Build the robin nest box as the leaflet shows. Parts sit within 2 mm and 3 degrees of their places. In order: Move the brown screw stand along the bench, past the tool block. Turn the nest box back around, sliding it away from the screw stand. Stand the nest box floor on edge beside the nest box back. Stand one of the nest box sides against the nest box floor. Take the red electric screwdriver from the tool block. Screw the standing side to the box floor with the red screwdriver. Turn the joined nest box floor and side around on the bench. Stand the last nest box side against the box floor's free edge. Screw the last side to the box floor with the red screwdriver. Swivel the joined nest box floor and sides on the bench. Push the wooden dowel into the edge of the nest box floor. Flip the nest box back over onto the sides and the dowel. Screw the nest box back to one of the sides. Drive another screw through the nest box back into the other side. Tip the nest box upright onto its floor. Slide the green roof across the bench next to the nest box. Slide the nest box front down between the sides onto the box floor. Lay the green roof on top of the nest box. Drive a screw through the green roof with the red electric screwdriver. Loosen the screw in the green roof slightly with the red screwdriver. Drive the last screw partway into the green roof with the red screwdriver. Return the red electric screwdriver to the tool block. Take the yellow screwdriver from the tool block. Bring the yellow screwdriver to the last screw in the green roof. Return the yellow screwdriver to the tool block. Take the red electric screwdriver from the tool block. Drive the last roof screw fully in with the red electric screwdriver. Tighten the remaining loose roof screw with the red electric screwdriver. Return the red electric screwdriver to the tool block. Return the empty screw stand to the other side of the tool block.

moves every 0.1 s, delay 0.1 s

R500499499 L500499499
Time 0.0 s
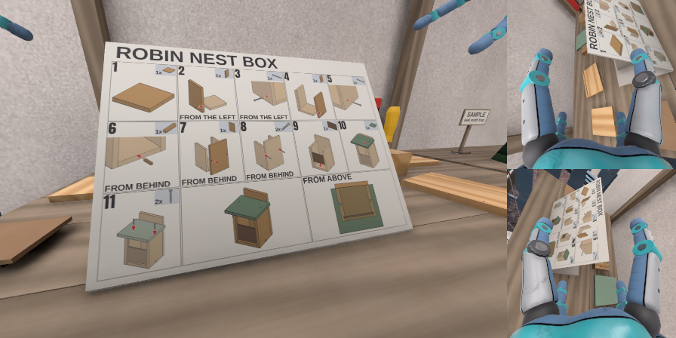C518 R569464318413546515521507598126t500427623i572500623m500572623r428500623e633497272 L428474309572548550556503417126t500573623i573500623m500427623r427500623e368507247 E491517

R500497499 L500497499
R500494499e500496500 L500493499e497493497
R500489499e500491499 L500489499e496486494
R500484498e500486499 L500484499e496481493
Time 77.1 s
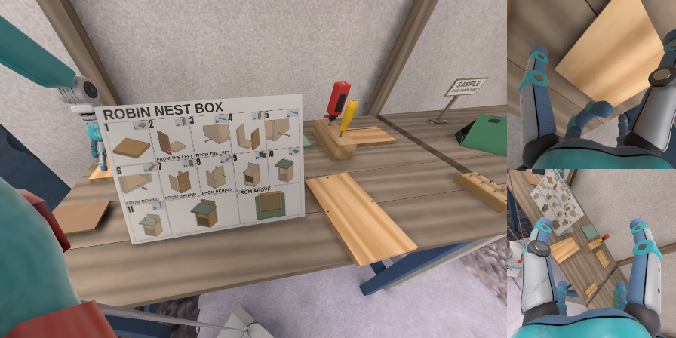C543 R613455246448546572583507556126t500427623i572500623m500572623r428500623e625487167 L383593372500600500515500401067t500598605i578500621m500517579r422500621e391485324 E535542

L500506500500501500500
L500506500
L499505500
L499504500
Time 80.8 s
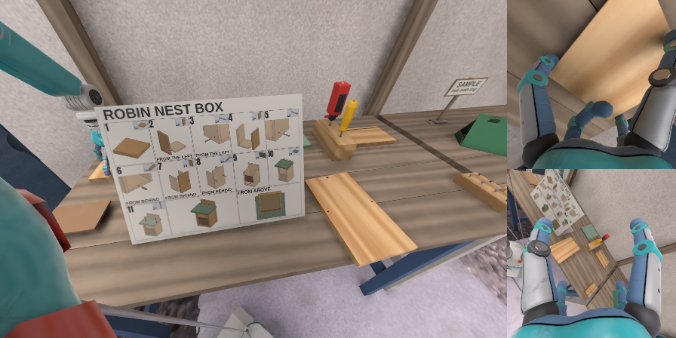C543 R613455246448546572583507556126t500427623i572500623m500572623r428500623e625487167 L382598372500600500514500401067t500598605i563500623m500517579r436500624e393491324 E535542

Li478500502r524500502
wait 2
L500499499500498500500
L499499499500495500500
L497498498500491500500
L496497497499487500500
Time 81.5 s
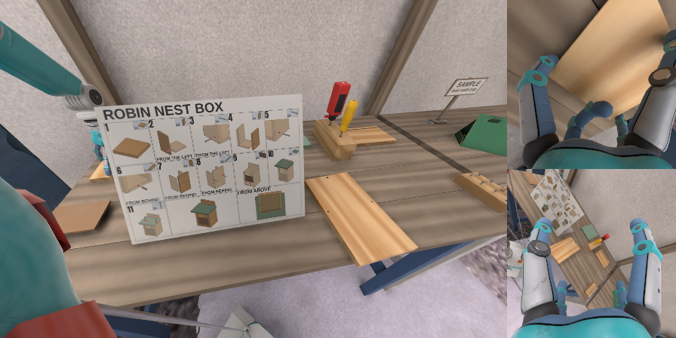C543 R613455246448546572583507556126t500427623i572500623m500572623r428500623e625487167 L382598372500600500519500402067t500598605i563500623m500517579r436500624e393490324 E535542

L495495497500484499500
L494494497500482499500
L494493496500481500500
L494492495500480500500
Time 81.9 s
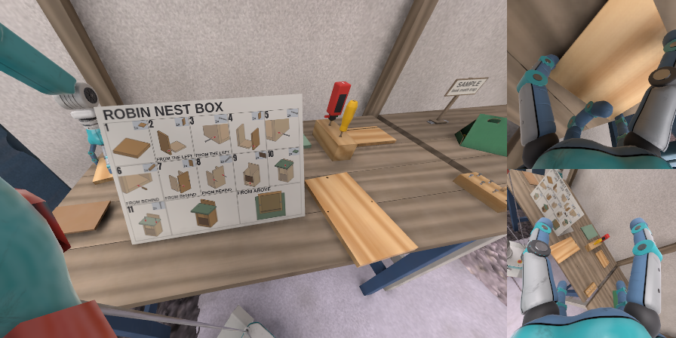C543 R613455246448546572583507556126t500427623i572500623m500572623r428500623e625487167 L380596371500600500545500411067t500598605i563500623m500517579r436500624e391488323 E535542

L495491495500480500500
L495491494499481499500
L497492494499481498500
L497492494498481497500
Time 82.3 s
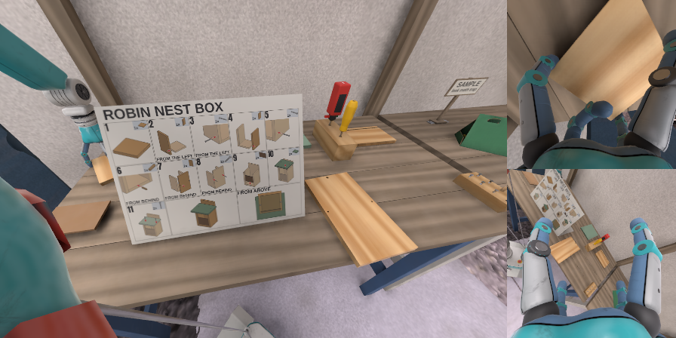C543 R613455246448546572583507556126t500427623i572500623m500572623r428500623e625487167 L378593369501600499566499425067t500598605i563500623m500517579r436500624e389485323 E535542

L497492494497482495500e493499494
L498492494496483494500e491503492
L498492493495483493500e490505490
L499491494496483492500e490505491
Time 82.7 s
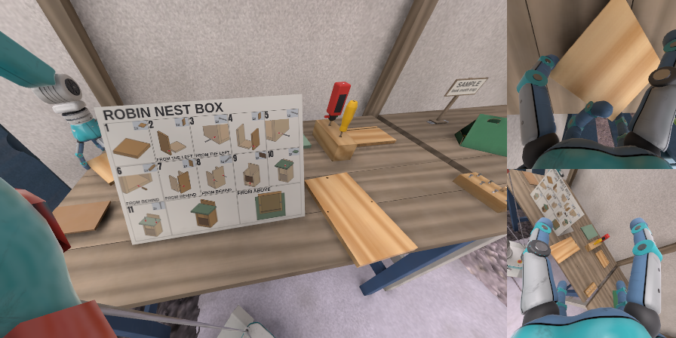C543 R613455246448546572583507556126t500427623i572500623m500572623r428500623e625487167 L377590366510599494585488449067t500598605i563500623m500517579r436500624e385485320 E535542

L499491494496483491500e491505490
L500492495497484491500e491506490
L501493494497484491500e490506489
L502493494498483490500e489505488
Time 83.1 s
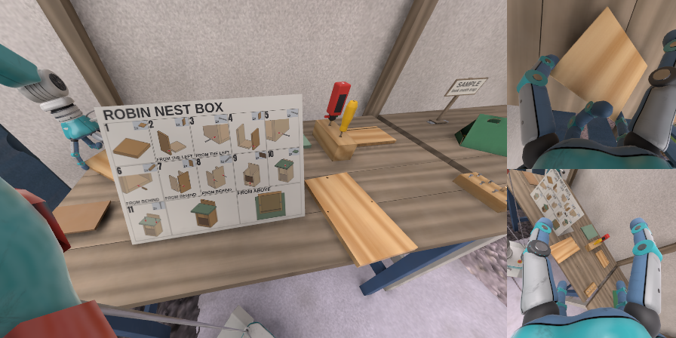C543 R613455246448546572583507556126t500427623i572500623m500572623r428500623e625487167 L378587364524597493593475472067t500598605i563500623m500517579r436500624e381487315 E535542

L502493495498483490500e490504486
L503493495499484490500e489504487
L503493496499484490500e489504485
L503493496500483490500e488502485
